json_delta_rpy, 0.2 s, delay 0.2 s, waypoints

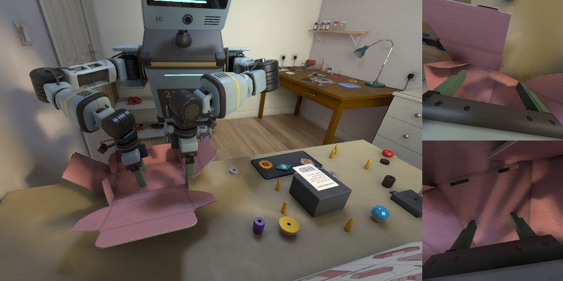R 506 -155 16, -3 18 -98, -98 -18 0, 75. L 538 0 83, -13 -4 -99, 98 18 -13, 110. Base. Camera 1083 19 476, -86 10 -49, 10 99 2

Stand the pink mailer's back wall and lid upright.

{"right": {"position": {"x": 0.9, "y": 0.0, "z": -12.8}, "rotation": {"roll": 0.3, "pitch": 0.2, "yaw": -0.7}}, "left": {"position": {"x": -47.6, "y": -9.6, "z": 8.0}, "rotation": {"roll": -0.1, "pitch": 1.6, "yaw": -0.3}}, "base": {"forward": -0.1, "left": 0.1, "turn_left": 0.0}}
